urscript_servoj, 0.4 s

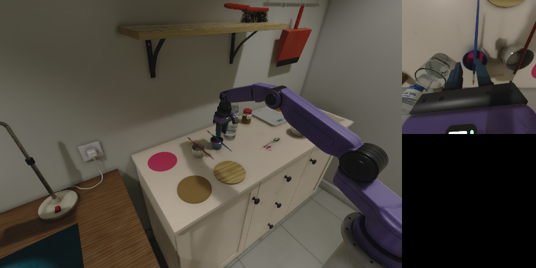R joints 25 -24 70 44 -2 60 -8, 686 -65 99, 12 -4 -99, -14 99 -5, 32. Camera 54 490 646, 69 -47 -55, -56 -83 0
servoj([0.4283, -0.4255, 1.2130, 0.7728, -0.0409, 1.0386, -0.1315])
rq_move(167)

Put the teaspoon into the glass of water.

servoj([0.5021, -0.4493, 1.1721, 0.8624, -0.1028, 1.0590, -0.4232])
